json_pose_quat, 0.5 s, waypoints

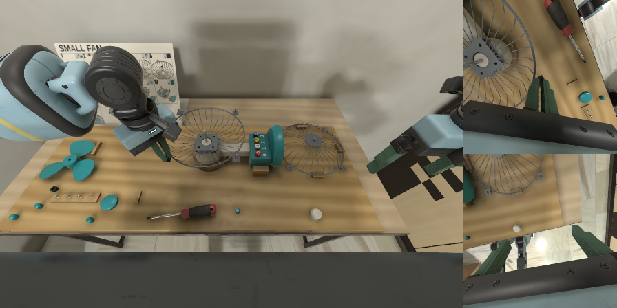R 374 -351 225, 1 0 -100, -2 -100 0, 110. L 446 172 166, 1 -3 -100, -71 71 -2, 5. Base. Head 0 55. Camera 201 0 515, 58 0 -82, 0 -100 0
{"right": {"position": [0.374, -0.351, 0.225], "rotation": [0.001, -1.000, 0.012, -0.004], "gripper": 0.110}, "left": {"position": [0.446, 0.172, 0.166], "rotation": [0.002, 0.382, -0.924, 0.013], "gripper": 0.005}, "base": [0.000, 0.000, 0.000], "head": [0.001, 0.954]}

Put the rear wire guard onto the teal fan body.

{"left": {"position": [0.446, 0.172, 0.154], "rotation": [0.000, 0.382, -0.924, 0.016], "gripper": 0.000}}
